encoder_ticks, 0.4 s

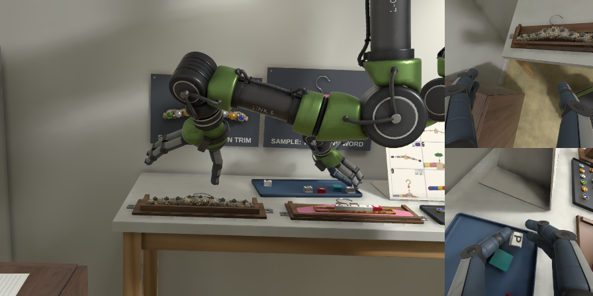R joints -12 3 74 132 72 21, 432 -301 36, -39 -62 -68, -92 29 26, 22, tips 0 -20 145, 12 19 146, -12 19 147. L joints 39 -14 118 36 -112 14, 415 339 169, 65 -2 -76, -45 -82 -36, 126, tips 0 75 145, 12 -74 147, -12 -74 147. Torso joints 773. Base. Camera -402 922 422, 75 -63 -20, -64 -77 4
1910,2081,2886,3547,2871,2285,22,0,-20,145,12,19,146,-12,19,147,2495,1885,3387,2461,778,2213,126,0,75,145,12,-74,147,-12,-74,147,773,0,0,2048

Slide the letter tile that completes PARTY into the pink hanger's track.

1911,2086,2863,3543,2857,2300,22,0,-20,145,12,18,146,-12,20,147,2495,1885,3387,2461,778,2213,126,0,75,145,12,-74,147,-12,-74,147,773,0,0,2048
